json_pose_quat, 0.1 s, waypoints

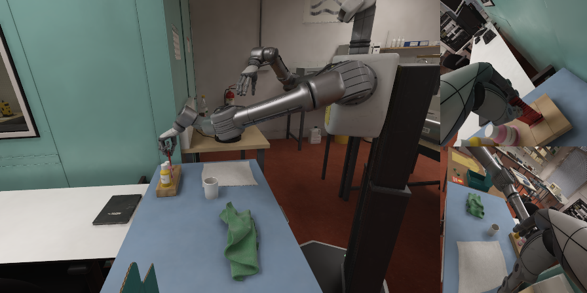R 512 -142 1212, 3 13 -99, 21 97 14, 104, tips 9 -10 133, 25 112 135, 6 113 135, -11 113 131. L 849 156 940, 3 3 -100, -91 -41 -4, 1, tips 17 -41 134, 25 -59 135, 7 -58 135, -11 -46 60. Base. Camera 153 1004 1381, 40 -84 -36, -91 -41 -4
{"right": {"position": [0.512, -0.142, 1.212], "rotation": [0.007, 0.105, 0.992, 0.068], "gripper": 0.104, "thumb": [0.009, -0.010, 0.133], "index": [0.025, 0.112, 0.135], "middle": [0.006, 0.113, 0.135], "ring": [-0.011, 0.113, 0.131]}, "left": {"position": [0.849, 0.156, 0.940], "rotation": [0.020, -0.840, 0.542, -0.004], "gripper": 0.001, "thumb": [0.017, -0.041, 0.134], "index": [0.025, -0.059, 0.135], "middle": [0.007, -0.058, 0.135], "ring": [-0.011, -0.046, 0.060]}, "base": [0.000, 0.000, 0.000]}

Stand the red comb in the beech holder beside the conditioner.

{"right": {"position": [0.513, -0.141, 1.211], "rotation": [0.006, 0.105, 0.992, 0.067]}, "left": {"gripper": 0.000, "thumb": [0.016, -0.054, 0.130], "index": [0.024, -0.053, 0.133], "middle": [0.006, -0.051, 0.132], "ring": [-0.011, -0.045, 0.061]}}
